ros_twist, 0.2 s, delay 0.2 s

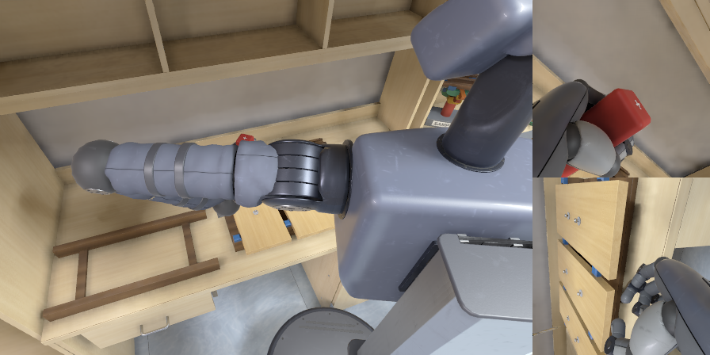R 243 12 854, 32 94 12, 72 -16 -68, 10, tips 18 29 106, 18 65 108, 6 43 74, -10 40 66, -22 39 59. L 418 330 1039, 75 -66 -1, -66 -75 1, 1, tips 18 -40 119, 22 -58 123, 4 -54 121, -12 -56 120, -27 -71 109. Base. Camera -271 243 1624, 69 5 -72, 8 -100 1

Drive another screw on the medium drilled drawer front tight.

right_twist: {linear: {x: 0.000, y: 0.000, z: 0.000}, angular: {x: 0.00, y: 0.00, z: 0.00}}
right_gripper: {position: 0.010}
right_thumb: {thumb_x: 0.000, thumb_y: 0.000, thumb_z: 0.000}
right_index: {index_x: 0.000, index_y: 0.000, index_z: 0.000}
right_middle: {middle_x: 0.000, middle_y: 0.000, middle_z: 0.000}
right_ring: {ring_x: 0.000, ring_y: 0.000, ring_z: 0.000}
right_little: {little_x: 0.000, little_y: 0.000, little_z: 0.000}
left_twist: {linear: {x: -0.099, y: -0.048, z: -0.029}, angular: {x: 0.01, y: -0.02, z: -0.11}}
left_gripper: {position: 0.000}
left_thumb: {thumb_x: 0.000, thumb_y: 0.000, thumb_z: 0.000}
left_index: {index_x: 0.000, index_y: 0.000, index_z: 0.000}
left_middle: {middle_x: 0.000, middle_y: 0.000, middle_z: 0.000}
left_ring: {ring_x: 0.000, ring_y: 0.000, ring_z: 0.000}
left_little: {little_x: 0.000, little_y: 0.000, little_z: 0.000}
cmd_vel: {linear: {x: 0.000, y: 0.000}, angular: {z: 0.00}}
